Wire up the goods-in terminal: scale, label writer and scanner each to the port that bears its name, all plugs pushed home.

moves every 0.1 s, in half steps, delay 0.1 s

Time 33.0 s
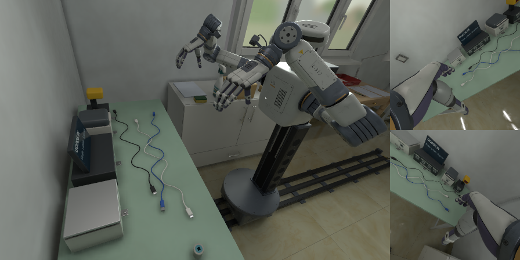C535 R500576505500600500407500463096t515488623i521606624m504606625r487607622l472604602e534575582 L537565391500600500593500538096t515512623i521394624m504394625r487393622l472396602e621561367

hold
B501500504
B505500516
B510500532
B514500546
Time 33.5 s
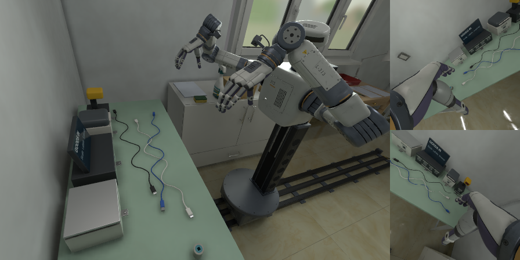C535 R498576498500600500409500458096t515488623i521606624m504606625r487607622l472604602e528575576 L540565386500600500591500542096t515512623i521394624m504394625r487393622l472396602e626561365

B517499558
B520498565
B521498569
B520497569
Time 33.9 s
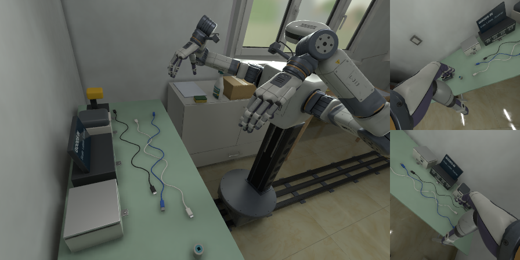C535 R493576466500600500419500442096t515488623i521606624m504606625r487607622l472604602e508575548 L556565364500600500581500559096t515512623i521394624m504394625r487393622l472396602e644561361

B518495563
B516495556
B513496544
B508497530
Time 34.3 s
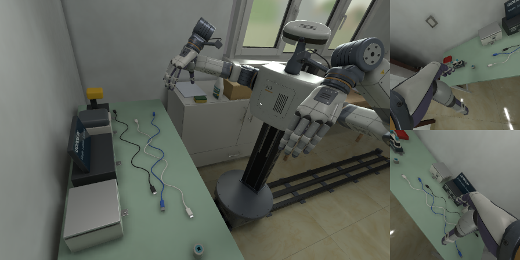C535 R494576438500600500430500429096t515488623i521606624m504606625r487607622l472604602e495575522 L573565349500600500570500572096t515512623i521394624m504394625r487393622l472396602e661561361

B504498515
hold
hold
hold
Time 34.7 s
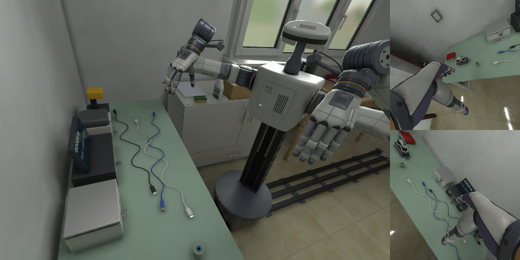C535 R495576435500600500432500427096t515488623i521606624m504606625r487607622l472604602e493575519 L576565347500600500568500574096t515512623i521394624m504394625r487393622l472396602e663561361

hold
hold
hold
hold
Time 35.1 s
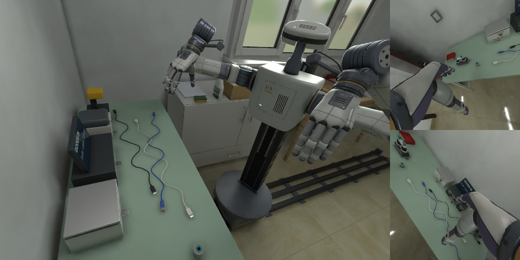C535 R495576435500600500432500427096t515488623i521606624m504606625r487607622l472604602e493575519 L576565347500600500568500574096t515512623i521394624m504394625r487393622l472396602e663561361

R500502500 L500502500
R500510500e500510500 L500510500e500510500
R500524500e500524500 L500524500e500524500
R500540500e500538500 L500540500e500538500
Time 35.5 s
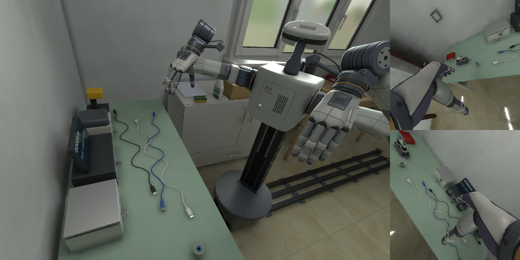C535 R495578435500600500432500427096t515488623i521606624m504606625r487607622l472604602e493577519 L576568347500600500568500574096t515512623i521394624m504394625r487393622l472396602e663564361

R500550500e499546503 L500550500e502548499
R500554500e499550503 L500554500e504550498
R500548500e499546503 L500548500e502546499
R500544500e500542500 L500542500e500542500
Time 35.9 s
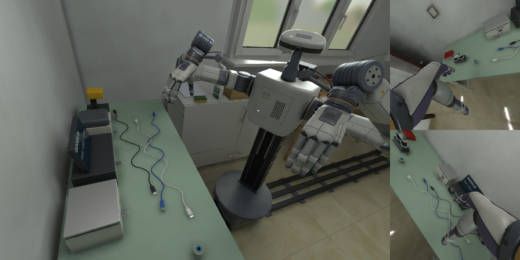C535 R495589435500600500432500427096t515488623i521606624m504606625r487607622l472604602e493587519 L576578347500600500568500574096t515512623i521394624m504394625r487393622l472396602e664573361

R500542500e500542500 L500542500e500542500
R500542500e500542500 L500542500e500540500
R500540500e500540500 L500540500e500540500
R500538500e500538500 L500538500e498538501
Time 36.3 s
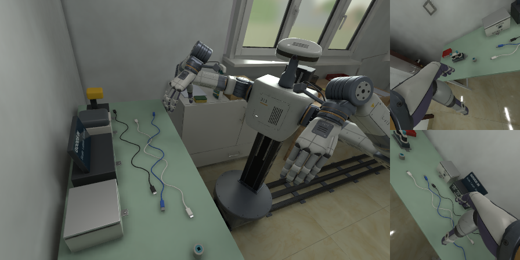C535 R495597435500600500432500427096t515488623i521606624m504606625r487607622l472604602e493595519 L576586347500600500568500574096t515512623i521394624m504394625r487393622l472396602e664582361

R500538500e500540500 L500538500e498540501
R500540500e501542497 L500540500e498542501
R500534500e500540496 L500534500e496540502
R500522500e500528496 L500522500e496528502
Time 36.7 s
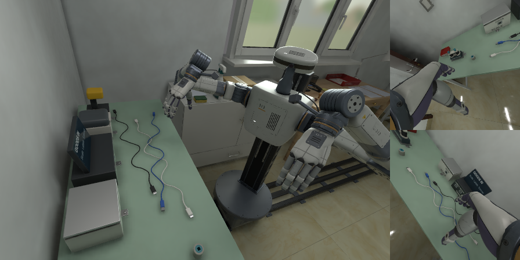C535 R495605435500600500432500427096t515488623i521606624m504606625r487607622l472604602e493603519 L576594347500600500568500574096t515512623i521394624m504394625r487393622l472396602e663590361

hold
hold
hold
hold
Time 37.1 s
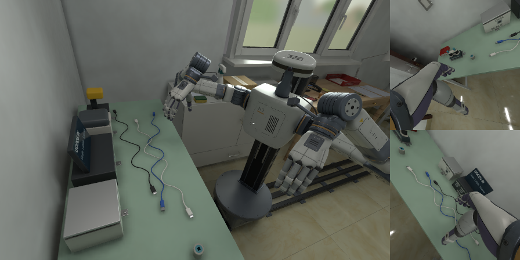C535 R495606435500600500432500427096t515488623i521606624m504606625r487607622l472604602e493605519 L576595347500600500568500573096t515512623i521394624m504394625r487393622l472396602e663591361

hold
hold
Li499500500m500505500r500501500
Li497500500m500529496r500518501l500505503
Li496500500m501554477r500547490l503533506
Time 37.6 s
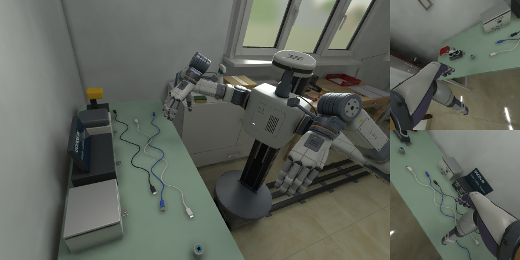C535 R495606435500600500432500427096t515488623i521606624m504606625r487607622l472604602e493605519 L576595347500600500568500574096t515512623i521394624m504397625r488394622l472396602e663591361

Li495500500m502553460r502563461l507560489
Lm502533455r503546449l507558460
Lm501511470r502520460l502531454
Ll501507468
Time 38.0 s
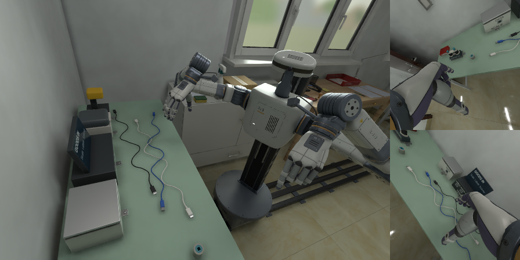C535 R495606435500600500432500427096t515488623i521606624m504606625r487607622l472604602e493605519 L576595347500600500568500574072t515512623i515395624m506455582r490459580l478461581e663591361

Lr500501493l501500491
Lr500500495l501500496
Lr500500498
Lr500500498
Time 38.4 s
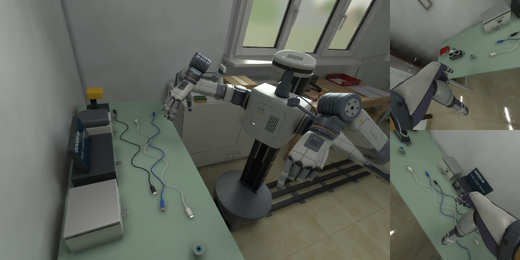C535 R495606435500600500432500427096t515488623i521606624m504606625r487607622l472604602e493605519 L576595347500600500568500574072t515512623i515395624m506456575r490460568l479462561e663591361

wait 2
Lr500499499
Ri498500500m500487500r500495501
Ri496500500m500461491r500472499l501485506
Ri495500500m501443468r501440477l505454502
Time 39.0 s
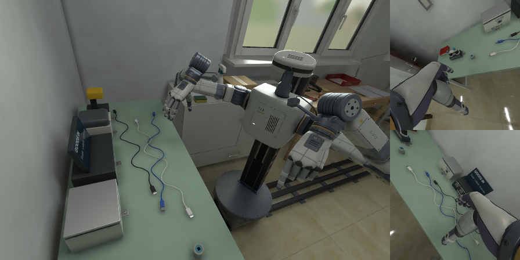C535 R495606435500600500432500427095t515488623i519606624m504591625r487598623l472602604e493605519 L576595347500600500568500574072t515512623i515395624m506456575r490460566l479461560e663591361

Rm502453453r502441452l507436478
Ri498500500m502476459r504465447l506452454
Rm501494478r502491466l504479458
Rl501499476
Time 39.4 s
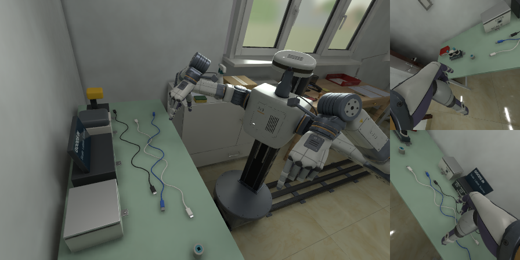C535 R495606435500600500432500427072t515488623i516605624m506544576r490540569l478538567e493605519 L576595347500600500568500574072t515512623i515395624m506456575r490460566l479461560e663591361

Rr500500497
hold
hold
Rl500500499
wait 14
R504502498499500498500
R506504495497500495500
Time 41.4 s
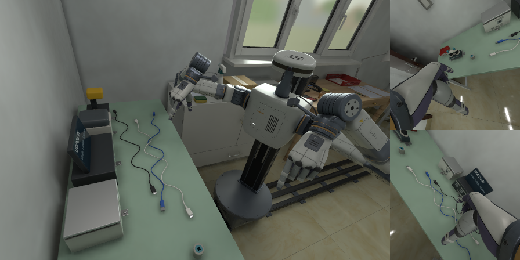C535 R495606435500600500432500427072t515488623i516605624m506544575r490540566l478539560e493605519 L576595347500600500568500574072t515512623i515395624m506456575r490460566l479461560e663591361

R513506491494500489500e500500504
R519506488493500483500e501494506
R524506485492502480500e501494506
R531508482491502473500e501494506
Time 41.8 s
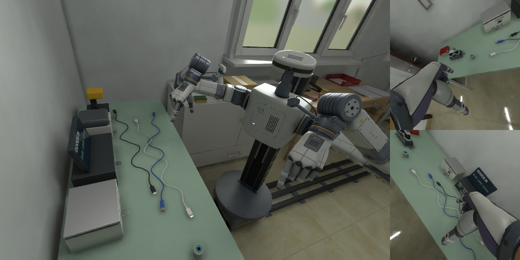C535 R498607433509600496432503427072t515488623i516605624m506544575r490540567l478539560e493604519 L576595347500600500568500574072t515512623i515395624m506456575r490460566l479461560e663591361

R537508481490504467500e500498509
R544506480489506461500e501494511
R550504479487508457500e501494515
R553500477488510450500e501494515
